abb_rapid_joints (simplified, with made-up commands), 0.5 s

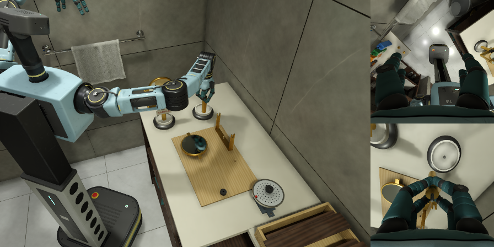R joints 110 74 -114 74 -83 87 -151, 473 -529 156, -1 0 -100, 86 -50 -1, 0, tips 19 -3 130, 19 6 131, -19 4 131, -19 -5 131. L joints 145 7 -131 40 -34 115 -65, 492 147 514, 0 0 -100, 0 -100 0, 112, tips 19 66 131, 19 -66 131, -19 -66 131, -19 66 131. Torso joints 732. Base. Camera -524 -781 986, 67 24 -70, 33 -94 -1
T_ROB_R: MoveAbsJ [109.8,73.7,-114.3,73.7,-83.3,87.1,-151.1], v10, fine, tool0;
T_ROB_R: g_MoveTo 0.0;
T_ROB_R: Set_thumb [18.7,-3.2,130.2];
T_ROB_R: Set_index [18.6,6.1,130.6];
T_ROB_R: Set_middle [-18.6,4.1,131.1];
T_ROB_R: Set_ring [-18.6,-5.2,130.8];
T_ROB_L: MoveAbsJ [145.1,7.2,-131.0,40.3,-33.6,115.1,-64.5], v10, fine, tool0;
T_ROB_L: g_MoveTo 111.7;
T_ROB_L: Set_thumb [18.6,66.1,131.1];
T_ROB_L: Set_index [18.6,-66.1,131.0];
T_ROB_L: Set_middle [-18.6,-66.1,131.0];
T_ROB_L: Set_ring [-18.6,66.1,131.0];
Set_torso [731.8];
Set_base [0.0,0.0,0.0];

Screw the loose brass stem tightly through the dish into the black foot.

T_ROB_R: MoveAbsJ [102.2,60.2,-113.4,58.4,-78.1,82.4,-161.6], v150, fine, tool0;
T_ROB_R: g_MoveTo 0.1;
T_ROB_R: Set_thumb [18.1,22.3,112.9];
T_ROB_R: Set_index [18.6,-30.5,101.8];
T_ROB_R: Set_middle [-18.6,-32.9,100.1];
T_ROB_R: Set_ring [-18.6,32.0,100.2];
T_ROB_L: MoveAbsJ [145.4,7.4,-130.9,40.8,-33.5,115.1,-64.2], v10, fine, tool0;
Set_base [0.1,-0.1,0.0];
